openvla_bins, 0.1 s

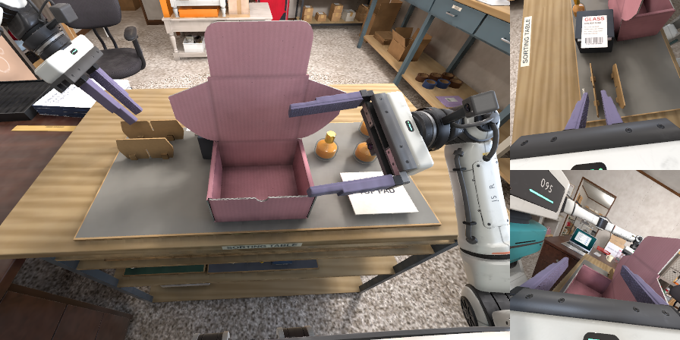R 79 -35 332, -99 15 -3, -15 -93 32, 128. L -303 -140 528, 47 55 69, 3 77 -64, 30. Base. Head -3 50. Camera 414, 0 -64 -77

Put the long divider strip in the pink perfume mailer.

128 128 128 128 128 128 255 129 132 132 128 127 127 60 128 128 128 128 128
